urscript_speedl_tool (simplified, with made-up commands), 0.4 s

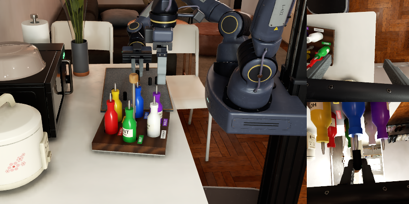R -47 520 1295, 5 40 -91, 100 0 5, 15. L 30 364 925, 0 100 0, -3 0 -100, 110. Base. Camera 1474, 1 44 90, 100 -2 0

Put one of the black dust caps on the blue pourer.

right: speedl(in_tool([0.048, 0.000, 0.021, 0.00, 0.00, 0.00]), a=5)
right: rq_move(231)
left: speedl(in_tool([0.000, 0.000, 0.000, 0.00, 0.00, 0.00]), a=5)
left: rq_move(0)
set_base([0.000, 0.000, 0.000])
